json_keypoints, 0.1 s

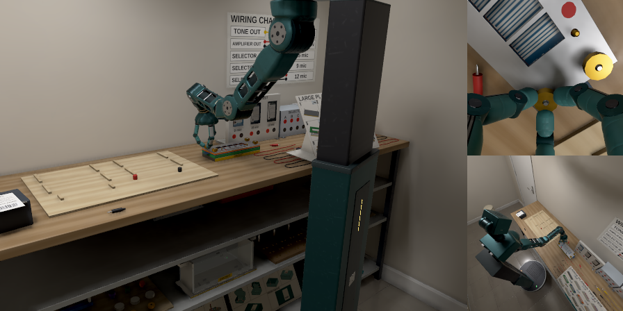R 573 -200 57, 1 0 -100, -9 100 0, 16, tips 0 -17 151, 16 9 151, -12 7 149. Base. Camera -476 1026 503, 57 -77 -29, -80 -60 2
{"arm": {"points": [572.3, -200.3, 177.5, 574.6, -218.1, 57.4, 571.3, -181.8, 57.5], "thumb": [0.0, -17.4, 150.6], "index": [16.0, 9.2, 150.8], "middle": [-11.9, 6.9, 149.3]}, "base": [0.0, 0.0, 0.000]}

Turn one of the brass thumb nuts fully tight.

{"arm": {"points": [571.2, -200.4, 177.4, 567.3, -209.5, 57.4, 574.4, -190.8, 57.4], "thumb": [0.0, -10.4, 147.6], "index": [4.0, 2.2, 144.7], "middle": [-3.0, 1.9, 145.3]}}
